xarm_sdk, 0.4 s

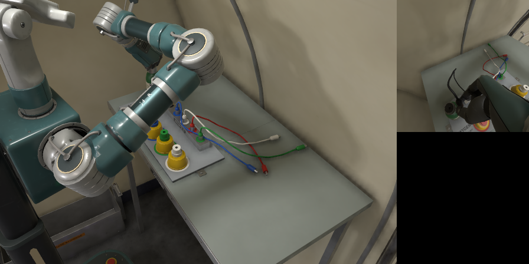R 464 151 205, 33 50 -80, 51 -81 -30, 1, tips 15 36 125, 15 59 126, 7 44 64, -9 41 58, -20 38 54. Base. Camera -93 -688 794, 50 55 -67, 74 -67 0
arm.set_servo_cartesian([463.7, 151.1, 205.0, -159.8, -31.0, 21.3])
arm.set_gripper_position(6)
arm.move_thumb(14.6, 35.9, 124.6)
arm.move_index(15.5, 59.3, 126.4)
arm.move_middle(6.6, 44.1, 64.5)
arm.move_ring(-9.4, 40.8, 58.0)
arm.move_little(-20.3, 37.8, 54.2)
base.move(0.0, 0.0, 0.0)

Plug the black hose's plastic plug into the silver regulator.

arm.set_servo_cartesian([484.1, 176.4, 202.7, -159.2, -30.5, 20.9])
arm.set_gripper_position(0)
arm.move_thumb(16.7, 51.7, 119.4)
arm.move_index(18.0, 43.0, 120.8)
arm.move_middle(6.5, 44.0, 64.2)
arm.move_ring(-9.6, 41.0, 57.5)
arm.move_little(-20.1, 37.7, 54.7)
